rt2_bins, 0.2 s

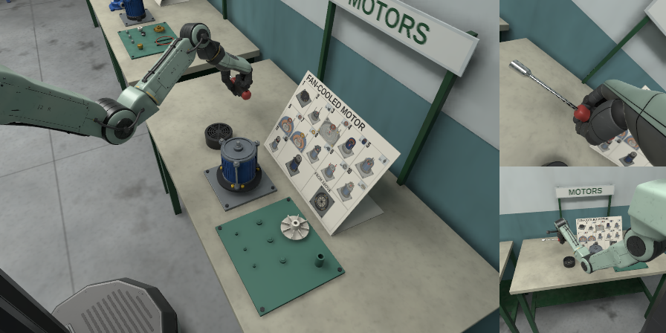R 797 79 151, 0 -5 -100, 95 -31 2, 0, tips 20 51 146, 32 61 147, 9 60 146, -13 52 68. Base. Camera 149 -704 835, 46 51 -72, 74 -67 0

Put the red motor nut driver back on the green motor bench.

0 144 148 104 134 130 128 255 128 128 128 128 128 128 128 128 128 128 128 128 128 128 128
